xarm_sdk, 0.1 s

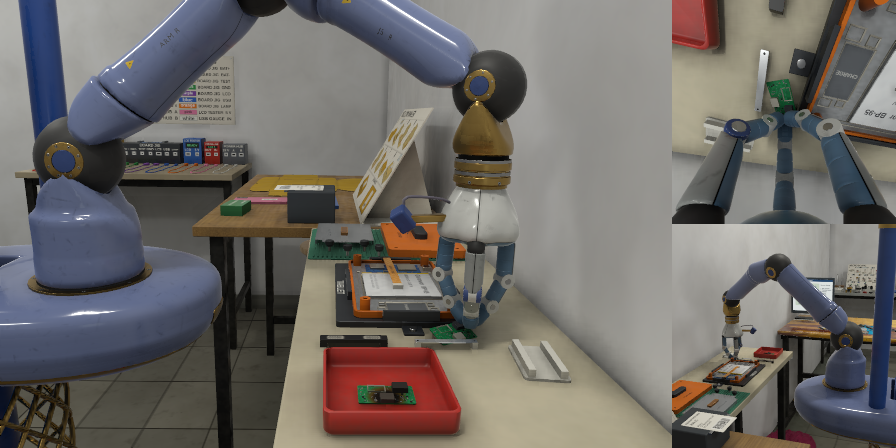R 562 -146 826, 0 0 -100, 30 95 0, 0, tips 0 -8 146, 8 3 146, -5 4 147. Base. Camera 398 -673 1047, 1 98 -22, 100 -1 1
arm.set_servo_cartesian([562.0, -146.2, 825.7, -180.0, 0.0, 162.5])
arm.set_gripper_position(0)
arm.move_thumb(0.0, -7.9, 146.1)
arm.move_index(8.0, 3.2, 145.9)
arm.move_middle(-5.0, 4.3, 146.7)
base.move(0.0, 0.0, 0.0)

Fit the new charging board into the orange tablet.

arm.set_servo_cartesian([562.4, -147.1, 824.5, -180.0, 0.0, 161.0])
arm.move_thumb(0.0, -4.3, 144.8)
arm.move_index(3.9, 1.7, 143.9)
arm.move_middle(-0.8, 2.1, 144.6)
